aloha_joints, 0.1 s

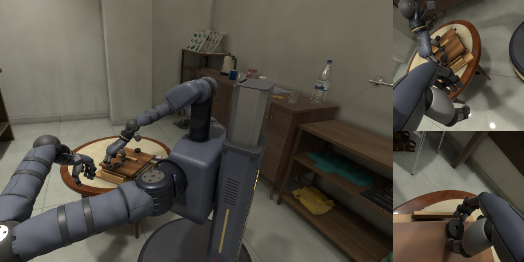R joints 106 36 -118 102 104 -33 -7, 527 -62 549, -1 0 -100, 43 90 -1, 42, tips 15 18 125, 23 75 125, 6 75 125, -10 40 66, -21 39 60. L joints 85 64 -73 116 113 -71 -34, 432 183 647, 0 0 -100, -10 99 0, 36, tips 15 -21 124, 21 -72 126, 4 -72 126, -12 -73 122, -28 -75 109. Torso joints 283. Base. Camera -225 621 1199, 38 -83 -41, -89 -45 9
[1.483, 1.117, -1.272, 2.016, 1.979, -1.239, -0.592, 0.37, 0.015, -0.021, 0.124, 0.021, -0.072, 0.126, 0.004, -0.072, 0.126, -0.012, -0.073, 0.122, -0.028, -0.075, 0.109, 1.851, 0.635, -2.063, 1.780, 1.821, -0.580, -0.124, 0.44, 0.015, 0.018, 0.125, 0.023, 0.075, 0.125, 0.006, 0.075, 0.125, -0.010, 0.040, 0.066, -0.021, 0.039, 0.060, 0.283, 0.000, 0.000, 0.000]

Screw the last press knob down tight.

[1.481, 1.116, -1.273, 2.016, 1.977, -1.239, -0.592, 0.38, 0.015, -0.021, 0.124, 0.021, -0.073, 0.126, 0.004, -0.072, 0.126, -0.012, -0.072, 0.122, -0.028, -0.075, 0.109, 1.632, 0.654, -1.778, 1.645, 1.976, -0.842, -0.620, 0.44, 0.016, 0.018, 0.125, 0.023, 0.075, 0.125, 0.006, 0.074, 0.125, -0.010, 0.040, 0.066, -0.021, 0.039, 0.060, 0.284, 0.000, 0.000, 0.000]
